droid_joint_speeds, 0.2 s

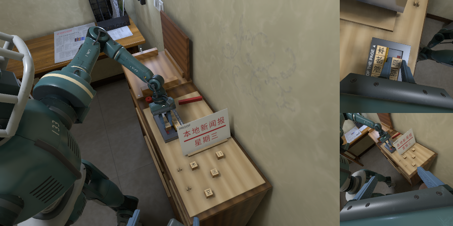R joints 71 42 -41 101 -65 89 -28, 429 -96 1230, -10 76 -64, 99 5 -10, 110. L joints 57 100 -92 114 -76 40 -57, 310 407 902, 22 -35 -91, -85 -52 0, 25. Torso joints 469. Base. Camera 497 -215 1697, -18 65 -74, 98 17 -8

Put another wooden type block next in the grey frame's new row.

[0.00, 0.00, 0.00, 0.00, 0.00, 0.00, 0.00, 0.00, -0.04, -0.04, -0.05, -0.06, 0.02, -0.09, -0.06, 1.00, 0.000, 0.000, 0.000, 0.00]
